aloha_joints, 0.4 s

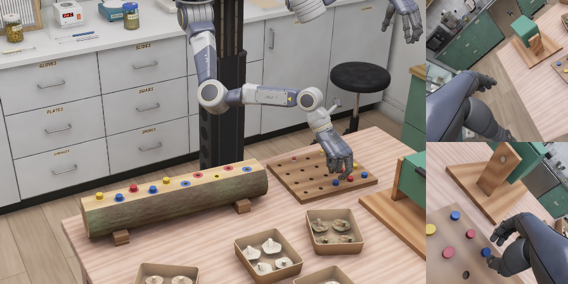R joints 9 54 -58 61 26 -62 29, 642 -22 923, 0 0 -100, 97 24 0, 23, tips 15 28 124, 24 66 126, 7 65 125, -10 40 66, -21 39 60. L joints -29 104 62 105 -74 -104 -71, 458 320 1237, 0 0 -100, -100 0 0, 96, tips 15 12 123, 21 -106 124, 4 -106 125, -13 -107 122, -28 -104 102. Torso joints 654. Base. Camera 1801 -1053 1915, -76 40 -51, 47 88 -1
[-0.500, 1.817, 1.082, 1.824, -1.293, -1.815, -1.247, 1.00, 0.015, 0.012, 0.123, 0.021, -0.106, 0.124, 0.004, -0.106, 0.125, -0.013, -0.107, 0.122, -0.028, -0.104, 0.102, 0.154, 0.939, -1.004, 1.070, 0.457, -1.085, 0.503, 0.24, 0.015, 0.028, 0.124, 0.024, 0.066, 0.126, 0.007, 0.065, 0.125, -0.010, 0.040, 0.066, -0.021, 0.039, 0.060, 0.654, 0.000, 0.000, 0.000]

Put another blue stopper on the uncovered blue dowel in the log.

[-0.500, 1.817, 1.082, 1.824, -1.294, -1.816, -1.247, 1.00, 0.015, 0.012, 0.123, 0.021, -0.106, 0.124, 0.004, -0.106, 0.125, -0.013, -0.107, 0.122, -0.028, -0.104, 0.102, 0.150, 0.913, -1.039, 1.018, 0.448, -1.010, 0.518, 0.13, 0.015, 0.032, 0.124, 0.024, 0.059, 0.125, 0.007, 0.060, 0.125, -0.010, 0.040, 0.066, -0.021, 0.039, 0.060, 0.654, 0.000, 0.000, 0.000]
